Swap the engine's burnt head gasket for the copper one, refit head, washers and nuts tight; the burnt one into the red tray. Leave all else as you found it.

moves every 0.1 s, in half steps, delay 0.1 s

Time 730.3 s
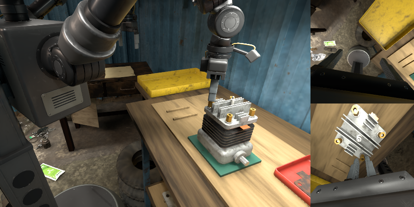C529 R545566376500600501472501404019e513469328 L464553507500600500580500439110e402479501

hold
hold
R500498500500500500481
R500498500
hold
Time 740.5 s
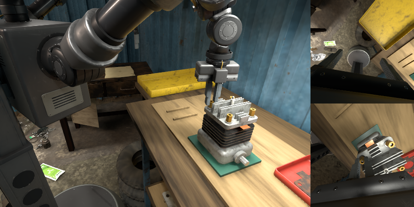C529 R545570376500600500600500492013e519480323 L464553507500600500580500439110e402479500

R500500500500604500510
R500500500500568500506
R500500500500528500500
hold
R500496500
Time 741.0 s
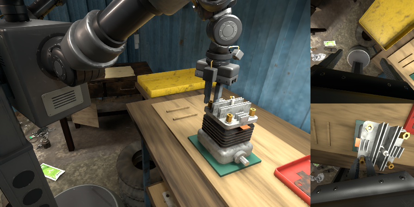C529 R545570376500600500571500429019e520481322 L464553507500600500580500439110e402479500

R500480500
R498464499500492500500
R498470499500454500500
R498486499500414500500
R500498500500392500500e491486506
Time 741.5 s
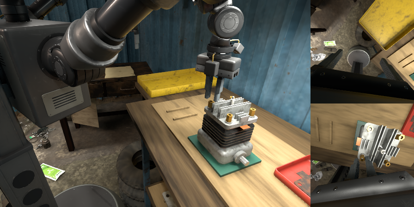C529 R545565376500600500579500438019e518478322 L464553507500600500580500439110e402479500

R500502500500388500500
R500502500500388500500
R499498502500388500500
R498498499498388499500
R498500499498388499500
